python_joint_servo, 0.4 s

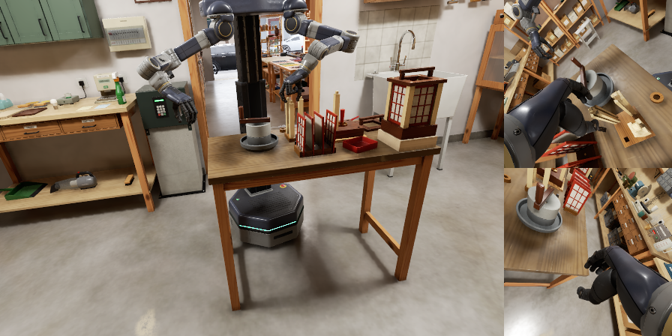R joints 89 68 -81 64 103 -80 -81, 406 -508 1003, 0 0 -100, 64 77 0, 43, tips 15 18 124, 21 76 125, 4 77 125, -12 77 122, -27 79 109. L joints 32 70 -95 91 99 -60 -53, 395 -7 1009, -1 -3 -100, 26 97 -3, 44, tips 15 -17 124, 24 -76 125, 6 -76 125, -10 -40 66, -21 -39 60. Torso joints 710. Base. Camera 1555 -679 1303, -84 32 -43, 39 92 -8
right.servo_j([1.551, 1.189, -1.418, 1.112, 1.802, -1.400, -1.407])
right.gripper.move(0.043)
right.move_thumb(0.015, 0.018, 0.124)
right.move_index(0.021, 0.076, 0.125)
right.move_middle(0.004, 0.077, 0.125)
right.move_ring(-0.012, 0.077, 0.122)
right.move_little(-0.027, 0.079, 0.109)
left.servo_j([0.558, 1.214, -1.651, 1.594, 1.734, -1.047, -0.930])
left.gripper.move(0.044)
left.move_thumb(0.015, -0.017, 0.124)
left.move_index(0.024, -0.076, 0.125)
left.move_middle(0.006, -0.076, 0.125)
left.move_ring(-0.010, -0.040, 0.066)
left.move_little(-0.021, -0.039, 0.060)
torso.move(0.710)
base.move(0.000, 0.000, 0.000)

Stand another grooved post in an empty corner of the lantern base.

right.move_middle(0.004, 0.076, 0.125)
right.move_little(-0.027, 0.078, 0.109)
left.servo_j([0.557, 1.183, -1.670, 1.573, 1.710, -1.028, -0.943])
left.gripper.move(0.033)
left.move_thumb(0.015, -0.022, 0.124)
left.move_index(0.024, -0.070, 0.125)
left.move_middle(0.006, -0.071, 0.125)
